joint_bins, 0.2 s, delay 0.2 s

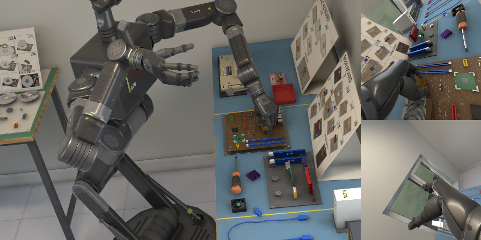R joints 93 62 -43 129 -140 89 -32, 456 -267 651, 87 49 1, 49 -87 -5, 96, tips 15 -12 123, 21 106 124, 4 106 125, -13 107 122, -28 104 102. L joints 80 56 -114 105 48 -27 40, 457 209 46, 1 -1 -100, -82 57 -1, 15, tips 15 -25 124, 15 -69 125, 7 -43 69, -9 -40 61, -21 -40 55. Torso joints 355. Base. Camera 1125 -1438 1435, -43 68 -59, 89 43 -16

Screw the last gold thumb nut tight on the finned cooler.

128 128 128 128 128 128 128 255 128 128 128 128 128 128 128 128 128 128 128 128 128 128 128 106 121 153 139 92 68 204 44 128 129 129 128 128 128 127 128 129 128 128 129 128 128 128 128 128 128 128
